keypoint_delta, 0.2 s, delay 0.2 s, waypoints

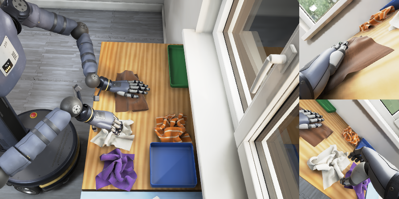R -126 972 564, 0 100 0, 98 0 18, 70, tips 15 4 125, 21 89 126, 4 89 125, -12 90 121, -28 91 108. L -31 1124 824, 51 86 -5, -86 51 -2, 28, tips 52 -105 74, 27 -143 98, 4 -153 102, -18 -145 98, -39 -124 84. Base. Camera 1846, 4 80 59, 100 -5 0

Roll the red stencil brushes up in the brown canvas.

R500501499496500501505500502t500500500i500500500m500500500r500500500l500500499 L510503498502498503494503503t501500500i500500500m500500500r500501501l500502502 B500500500
